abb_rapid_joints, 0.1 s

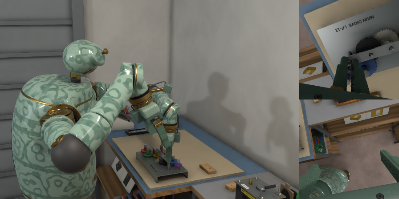R joints 112 75 -62 131 146 -122 81, 399 -293 316, 39 14 -91, 34 -94 0, 110. L joints 96 23 -89 105 120 -109 -76, 455 53 94, 1 0 -100, 22 97 0, 8. Torso joints 269. Base. Camera 363 -1293 680, 1 97 -24, 100 -1 0
T_ROB_R: MoveAbsJ [112.2,74.9,-61.6,130.8,145.9,-122.0,81.1], vmax, fine, tool0;
T_ROB_R: g_MoveTo 110.0;
T_ROB_L: MoveAbsJ [95.9,22.7,-89.2,104.6,120.4,-109.4,-75.8], vmax, fine, tool0;
T_ROB_L: g_MoveTo 7.7;
Set_torso [269.3];
Set_base [0.0,0.0,0.0];

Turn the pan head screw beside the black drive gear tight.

T_ROB_R: MoveAbsJ [112.3,74.8,-61.6,130.8,146.0,-122.1,81.2], vmax, fine, tool0;
T_ROB_L: MoveAbsJ [92.2,22.4,-85.1,104.5,120.8,-114.8,-101.9], vmax, fine, tool0;
T_ROB_L: g_MoveTo 0.0;
Set_base [0.0,0.1,0.0];
